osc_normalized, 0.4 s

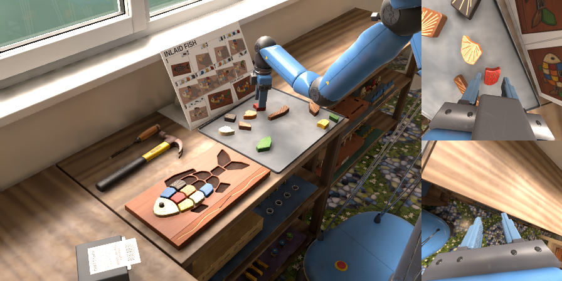R 442 -293 200, 47 -10 -88, 64 -65 42, 42. L 590 170 43, 0 0 -100, 88 -47 0, 47. Base. Camera -441 1143 876, 66 -47 -59, -58 -82 1

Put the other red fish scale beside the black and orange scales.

[0.000, 0.000, 0.000, 0.000, 0.000, 0.000, 0.11, 0.000, -0.004, -0.094, 0.000, 0.001, 0.058, 0.00, 0.000, 0.000, 0.000]
